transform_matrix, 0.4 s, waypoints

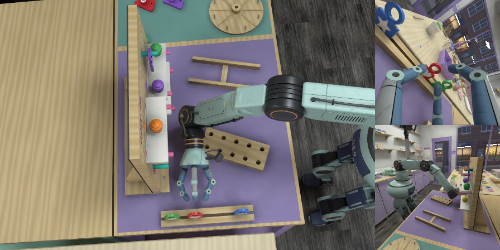R 608 103 88, 4 98 -19, 88 6 48, 50, tips 0 -33 147, 28 17 147, -28 16 147. Base. Camera 573 342 1368, 3 -35 -94, -100 6 -6
matrix: -0.479 0.877 0.040 0.608 0.183 0.055 0.982 0.103 0.859 0.477 -0.187 0.088; gripper: 0.050; thumb: 0.000 -0.033 0.147; index: 0.028 0.017 0.147; middle: -0.028 0.016 0.147
base: 0.000 0.000 0.000

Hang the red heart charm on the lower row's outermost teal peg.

matrix: -0.477 0.877 0.050 0.614 0.187 0.046 0.981 0.149 0.858 0.478 -0.186 0.077; thumb: 0.000 -0.033 0.146; index: 0.028 0.016 0.147; middle: -0.029 0.017 0.147
